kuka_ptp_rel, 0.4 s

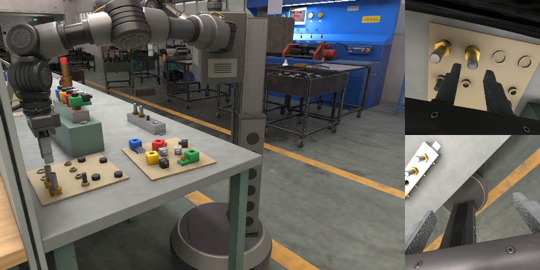R joints 127 34 -85 142 -79 38 -156, 335 -194 1163, 0 0 -100, 0 -100 0, 110. L joints 99 44 -124 49 -73 23 127, 590 560 946, 0 -1 -100, 50 -86 0, 33. Torso joints 760. Base. Camera 269 1306 1253, -12 -94 -33, -99 13 0

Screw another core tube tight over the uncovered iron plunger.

R: PTP_REL {A1 -0.11, A2 -0.01, A3 -0.14, A4 -0.23, A5 -0.13, A6 -0.11, A7 -0.31}
L: PTP_REL {A1 -0.26, A2 -0.45, A3 -0.13, A4 -0.98, A5 -0.05, A6 0.37, A7 0.03}
